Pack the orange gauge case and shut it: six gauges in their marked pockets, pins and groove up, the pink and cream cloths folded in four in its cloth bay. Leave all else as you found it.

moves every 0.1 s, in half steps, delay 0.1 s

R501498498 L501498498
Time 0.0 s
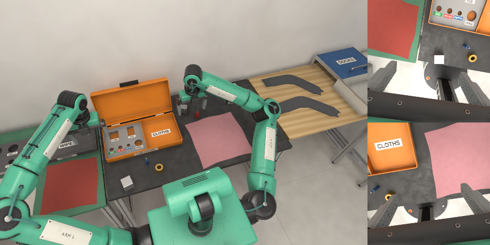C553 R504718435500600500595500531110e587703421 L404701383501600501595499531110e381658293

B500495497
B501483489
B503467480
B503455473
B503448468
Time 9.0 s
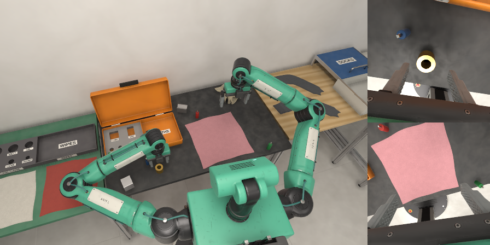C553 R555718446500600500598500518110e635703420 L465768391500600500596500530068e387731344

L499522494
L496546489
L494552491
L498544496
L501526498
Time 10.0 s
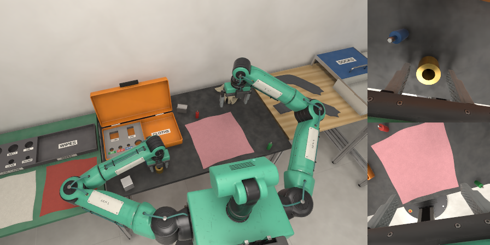C553 R555718446500600500598500518110e635703420 L464779390500600500595500530043e386736341

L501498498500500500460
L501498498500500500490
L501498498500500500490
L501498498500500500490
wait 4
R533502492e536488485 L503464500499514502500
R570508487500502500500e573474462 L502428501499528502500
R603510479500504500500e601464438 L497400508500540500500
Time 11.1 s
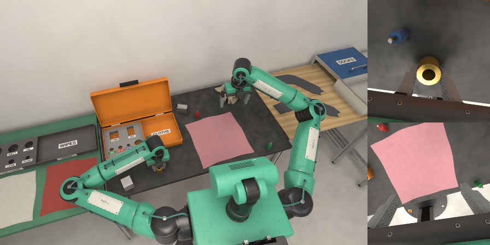C553 R562719445500600500599500517110e643700416 L464772390500600500598500519039e386732343

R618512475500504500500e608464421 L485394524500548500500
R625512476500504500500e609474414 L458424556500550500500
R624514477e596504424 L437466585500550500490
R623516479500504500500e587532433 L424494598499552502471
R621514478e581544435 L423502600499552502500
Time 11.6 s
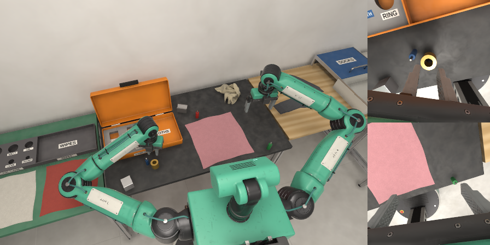C553 R595723439499600501599501513110e672699394 L452756407500600499596500473007e388729345

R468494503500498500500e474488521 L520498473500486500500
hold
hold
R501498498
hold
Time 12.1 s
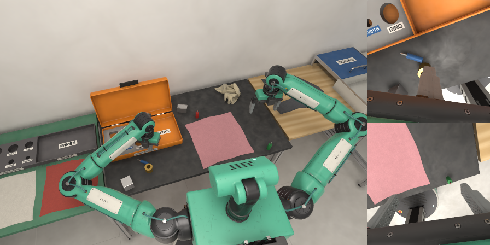C553 R591723439500600500599500514110e669697396 L454756404500600499598499479000e387728345

R510500497 L502502491500496500540
R529502491 L494510468500484500540
R558504486500502500500 L489518447502472501540
R586508482500504500500 L488528436502468501540
R604512480500504500500 L490538440500470500528
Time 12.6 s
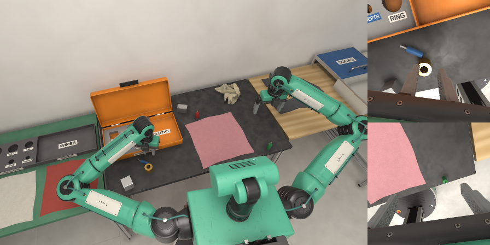C553 R601724438499600500599501513110e677702390 L453759396500600500600500493051e384730336

R610512479e557536437 L493538465500482500500
R612512481498504499500 L498532489
R609512481 L501518498
R604512480500504500500e541538438
R599510481501504498500e536524435
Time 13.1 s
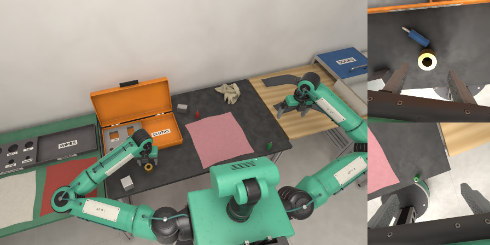C553 R634728432499600500600501509110e692714372 L452767390500600500600500504068e383732330

R585508483e526508442
R560506487498502499500e517502458
R539504491e510502473
R518500496
hold
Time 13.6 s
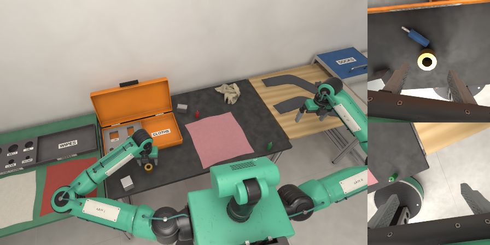C553 R649730430499600500600501508110e697716361 L452767390500600500600500504068e383732331

hold
hold
hold
R500498497 L498498496
R501496496 L495500496
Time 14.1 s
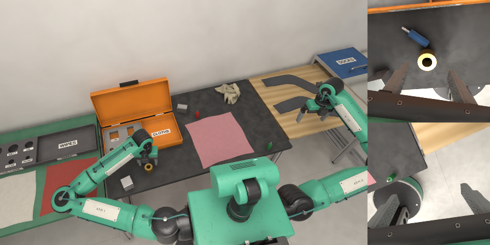C553 R649730430500600499600500508110e697715361 L452767390500600500600500504068e383732330

L497500498
hold
R498498499
hold
L500506497
L498530499
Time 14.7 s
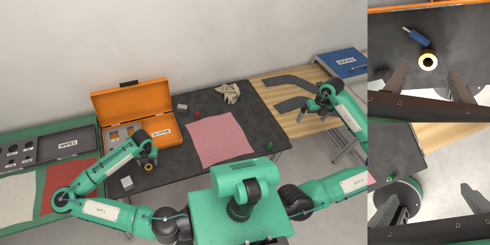C553 R649730429500600499600500508110e697715361 L451767390500600500600500504068e383732330

L498550499
L498552499
L500542497
L500522497
hold
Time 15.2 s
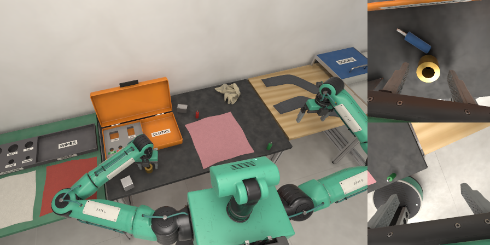C553 R649730429500600499600500508110e697715361 L451779390500600500600500504068e382736328

hold
R500498497 L501498498500500500460
L501500498500500500460
L501500498500500500460
L500500497500500500490
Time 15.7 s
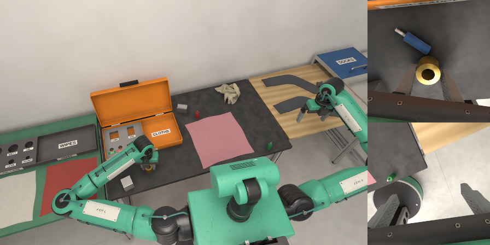C553 R649730429500600499600500508110e697715361 L451779390500600500600500504039e382736328

L500500497500500500490
L500500497500500500490
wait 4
L498466499
Re500498500 L499432502e502474511
L496404509500502500500
L491398523500506500500
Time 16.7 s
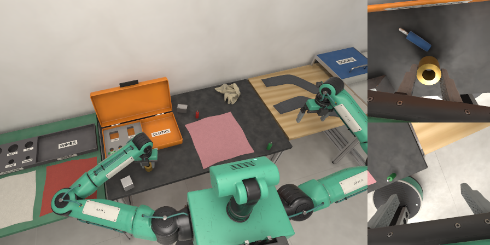C553 R649730429500600499600500508110e697715361 L451770390500600500600500504039e383731330

L478426553500524500500
L465466581500546500500
L458490593500554500500
L457498598502554501500
L458500596502554501500e520498550
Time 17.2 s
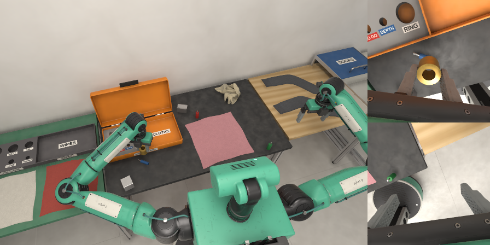C553 R649730430500600499600500508110e697715361 L443757410501600499595499470039e387730343

L460506590502552501500
L468528573502540501500
L479554549502522501500
L489558522503510500500
L495548504
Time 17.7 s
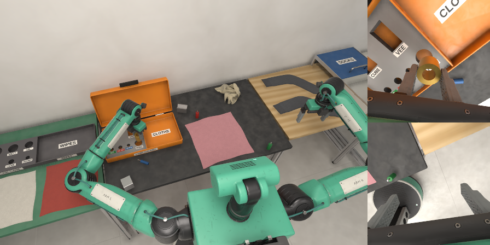C553 R649730430500600499600500508110e697715361 L435765429500600499579499439039e390733350

L497526498
L500506497
hold
hold
L494508495
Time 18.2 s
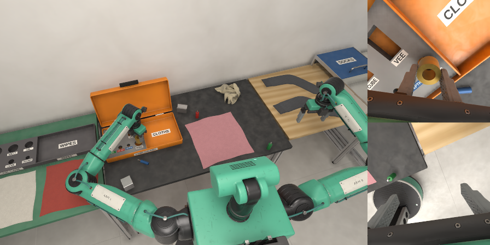C553 R649730429500600499600500508110e697715361 L434770429500600500579500439039e389735350

L489516492
L490510493
hold
hold
hold
hold
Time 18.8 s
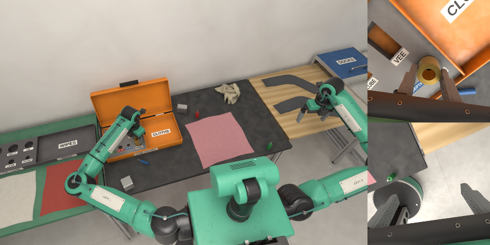C553 R649730429500600499600500508110e697715361 L433772428500600500579500439039e389736348

L500498497
L500502497
L498506499
L500508500
L501508498
L500508497
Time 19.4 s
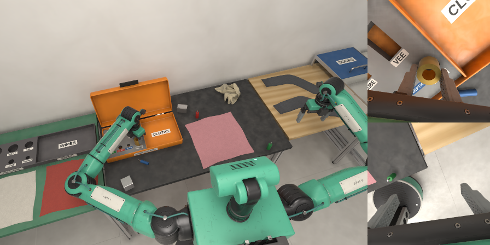C553 R649730429500600499600500508110e697715361 L433774429500600500579500439039e389736348

L500510497
L500510497
L500508497
L500506497
hold
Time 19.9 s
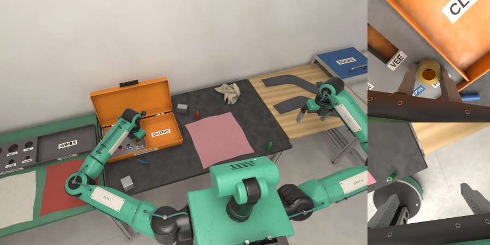C553 R649730429500600499600500508110e697715361 L433778428500600500579500439039e389738347

hold
L501502498500500500515
L501502498500500500508
hold
hold
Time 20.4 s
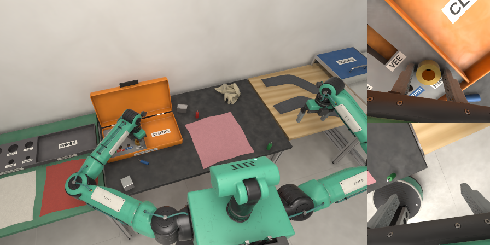C553 R649730429500600499600500508110e697715361 L433778428500600500579500439047e389738347

L498498499
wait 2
L500466497500484500500e502484507
L499432494500468500529e501472506
L499418472500456500500
L496428445500448500500
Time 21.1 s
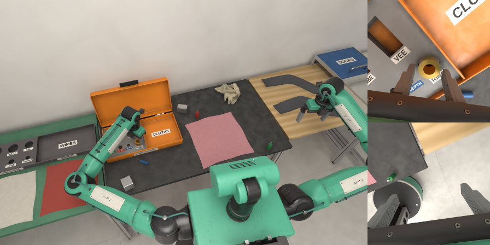C553 R649730429500600499600500508110e697715361 L433769428500600500588500452064e388733347

L491454411500444500500
L489484387500444500500
L488498379500444500500
L489498377498444499500
L490500376498444499500
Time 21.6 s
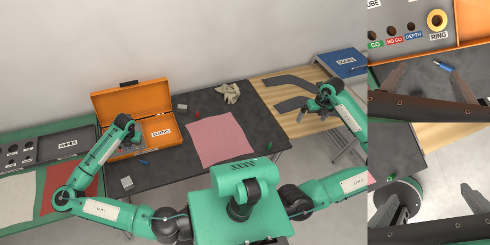C553 R649730429500600499600500508110e697715361 L430761398500600501600500508076e381731322

L490500376497444500500
L491502384497448500500
L492508397498454499500
L494524434498472499500
L497536470498490499500
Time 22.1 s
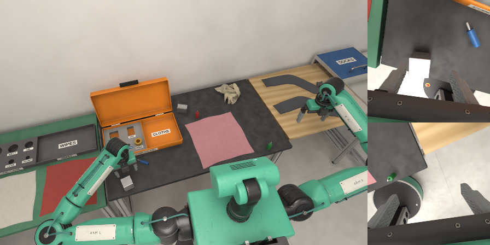C553 R649730429500600499600500508110e697715361 L428762372500600501588500548076e381729293

L499526492
L500508497500500500500
hold
hold
L496524495500502500500
